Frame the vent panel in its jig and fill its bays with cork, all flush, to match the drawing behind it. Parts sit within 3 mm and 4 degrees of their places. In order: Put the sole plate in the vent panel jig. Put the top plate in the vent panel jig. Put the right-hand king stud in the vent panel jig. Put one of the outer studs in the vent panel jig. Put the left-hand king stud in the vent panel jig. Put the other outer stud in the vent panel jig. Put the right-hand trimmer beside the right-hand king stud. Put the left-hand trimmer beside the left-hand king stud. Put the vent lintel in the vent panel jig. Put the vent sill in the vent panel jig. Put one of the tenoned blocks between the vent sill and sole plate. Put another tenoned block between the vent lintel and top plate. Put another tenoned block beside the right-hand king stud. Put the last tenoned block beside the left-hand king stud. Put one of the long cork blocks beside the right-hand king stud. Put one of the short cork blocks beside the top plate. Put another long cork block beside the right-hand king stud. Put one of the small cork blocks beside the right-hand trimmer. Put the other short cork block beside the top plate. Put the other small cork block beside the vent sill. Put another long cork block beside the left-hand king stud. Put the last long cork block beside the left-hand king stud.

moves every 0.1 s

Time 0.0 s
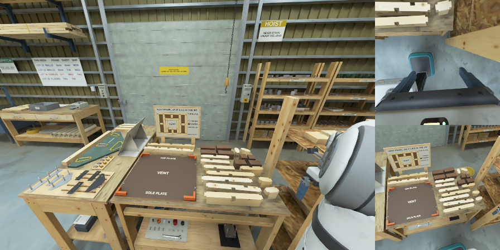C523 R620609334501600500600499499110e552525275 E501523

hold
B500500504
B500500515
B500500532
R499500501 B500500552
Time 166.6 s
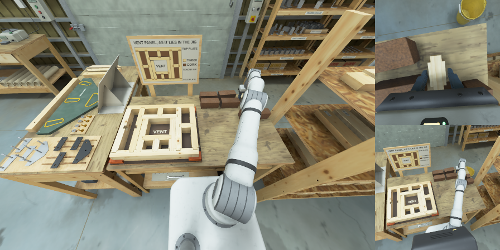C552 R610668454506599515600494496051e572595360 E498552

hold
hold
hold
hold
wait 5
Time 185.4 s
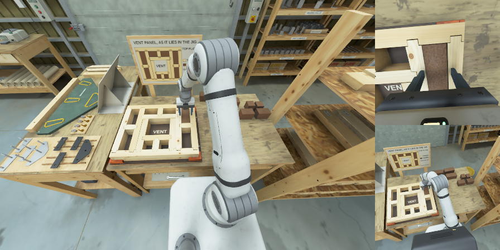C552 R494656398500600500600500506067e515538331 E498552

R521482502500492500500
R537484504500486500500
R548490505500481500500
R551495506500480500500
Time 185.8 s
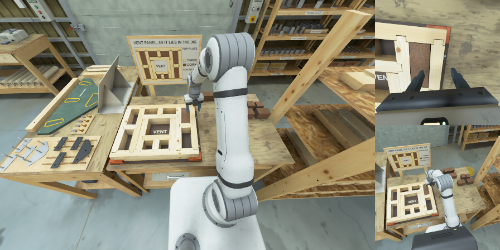C552 R509651400500600500596500527067e522534329 E498552

R551499506500479500500
R551500506500479500500
R552500506500479500500
R552500506500480499500
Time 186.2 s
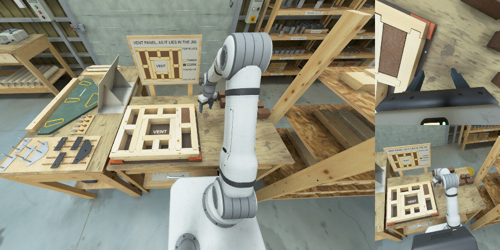C552 R530651403499600500585500553067e532534330 E498552

R552500506501480499500
R551500506501479500500
R551500506500479500500
R552500506500479499500
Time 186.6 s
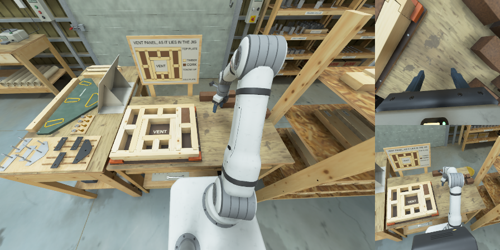C552 R548651405499600501568500573067e541536332 E498552

R552500506500480499500
R552499506500480500500
R552500506500479500500
R552500506500479499500
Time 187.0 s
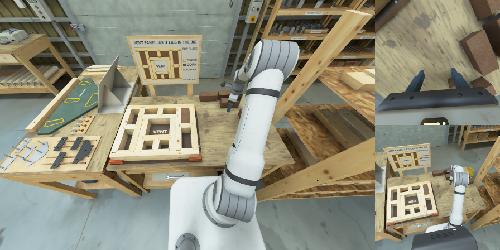C552 R572651408500600500541500591067e552539334 E498552

R551500506500479499500
R551499506501480500500
R551501506501480500500
R550503506500480500500
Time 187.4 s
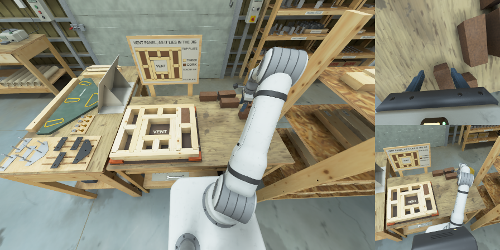C552 R593651411500600501514499599067e562544337 E498552

R545508505500482499500
R537513504500485499500
R523515502500491499500
R511513501500496500500
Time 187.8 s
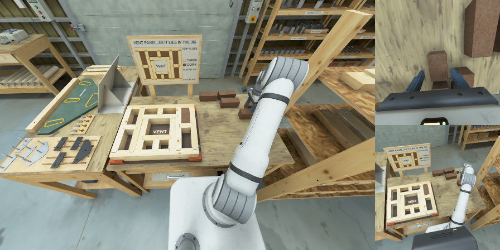C552 R606656413500600500496500600067e570552340 E498552

R503508501
hold
hold
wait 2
R499508500
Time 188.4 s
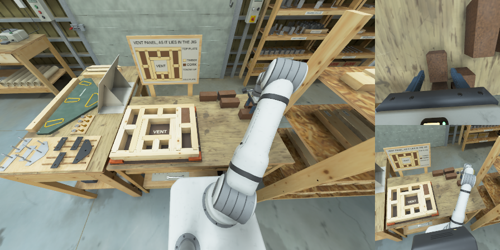C552 R607657413500600500496500600067e571553340 E498552

R499516500501499499500
R499520500
R500517500
R500511500
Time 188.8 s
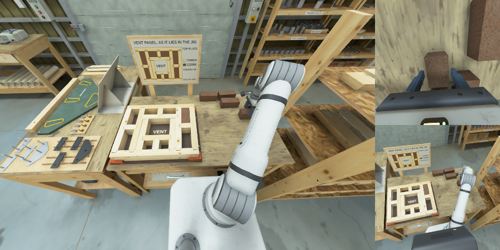C552 R606664413501600501495499600067e571556342 E498552

hold
hold
R500499499500500500478
hold
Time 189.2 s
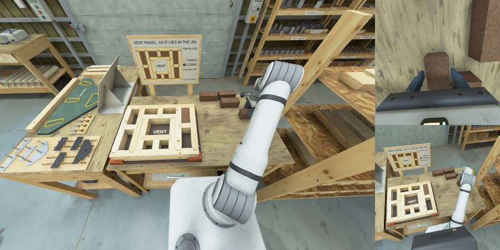C552 R606665413501600501495499600067e572556343 E498552

hold
hold
hold
hold
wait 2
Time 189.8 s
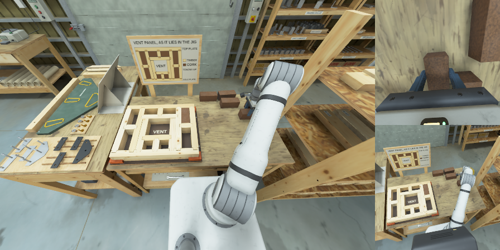C552 R606665413501600501495499600056e572556343 E498552

R500492500
R500482500
R500467500
R499455500
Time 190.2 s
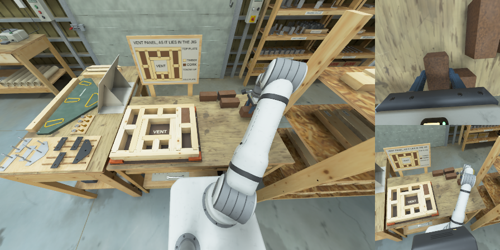C552 R606657413501600501495499600056e571553341 E498552

R493447500
R484449500
R467463499
R453478499
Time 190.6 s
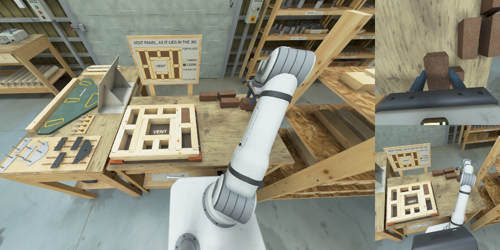C552 R597639413501600501495499600056e565544335 E498552

R444491498
R443496498
R443499498
R442500498
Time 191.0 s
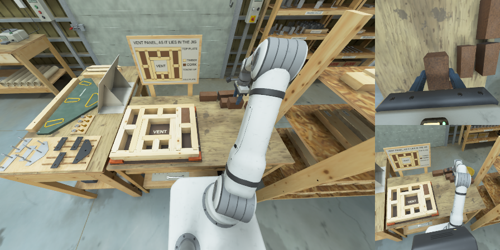C552 R574637412501600501495499600056e553537332 E498552

R441500498
R442500498
R443499498
R442499499
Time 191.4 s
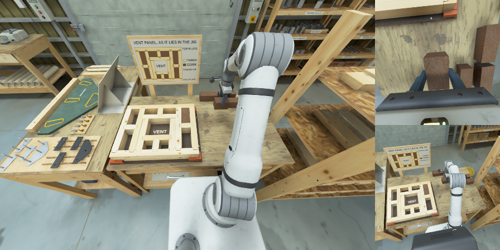C552 R551638411501600501495499600056e543534330 E498552

R442499499
R442499498
R443500498
R442500498
